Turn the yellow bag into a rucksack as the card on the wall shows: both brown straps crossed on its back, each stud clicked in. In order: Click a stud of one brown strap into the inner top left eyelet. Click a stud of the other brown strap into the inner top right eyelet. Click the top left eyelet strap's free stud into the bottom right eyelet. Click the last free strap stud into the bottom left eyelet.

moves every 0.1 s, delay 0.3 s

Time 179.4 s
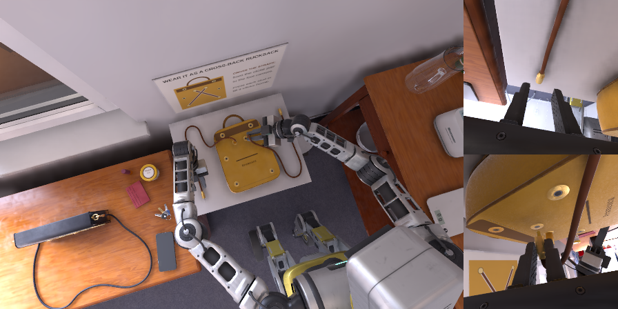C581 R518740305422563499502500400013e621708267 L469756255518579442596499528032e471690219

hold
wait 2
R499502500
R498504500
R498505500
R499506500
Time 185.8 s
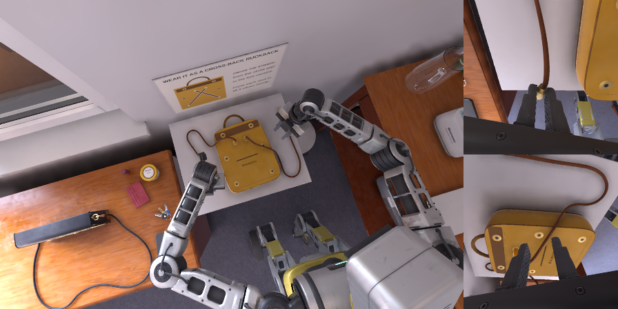C581 R547726305477595481567502426032e621684277 L483741254500598481600500500013e457681197

R508510515510485493500 L527491508515509497500
R507510515511485493500 L528495508515509497500
R508511516511486494500 L530499508515510496500
R508511516511486495500 L531501509515510495500
R508511515512486496500 L531503509515509495500
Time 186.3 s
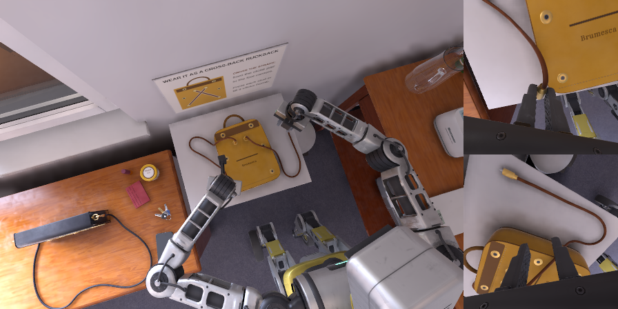C581 R552732313495600494585501448032e615681277 L497733258502599510598500483013e456679193

R508510515512485497500 L531503509515509495500
R509510516512485497500 L531504508514509494500e501505499
R508511516512486497500 L530504508514510494500
R507512514512486498500 L530504509514510494500
R506513513512486499500 L530505509514509493500
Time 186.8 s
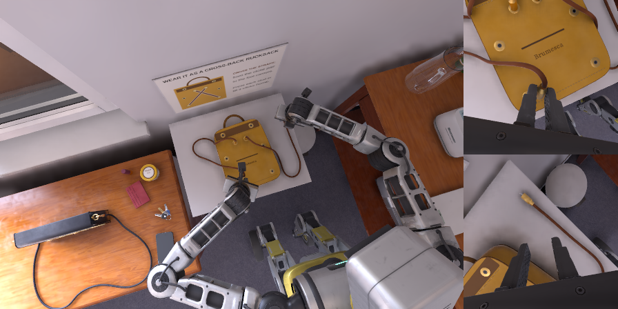C581 R556737321503599516596502473032e618681277 L514733263513592536594500465013e456683191

R504515511512486500500 L530506509514509492500
R501516509512485500500 L529508508513510492500
R500518507512485501500 L527510507512509492500
R499519505512486502500 L524510507511508492500
R499518505512487502500e515515497 L518508506508506494500
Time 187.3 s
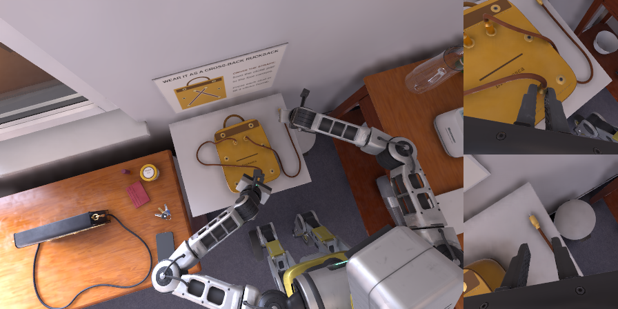C581 R560744329498592538600502500032e626684278 L530736268532578554586500449013e458688191

R499517504510488502500 L513505503506504496500
R499513503508490502500 L507503501503502498500
R499509503506493502500 L502501500501501499500
R499505501
R500502500501499500500
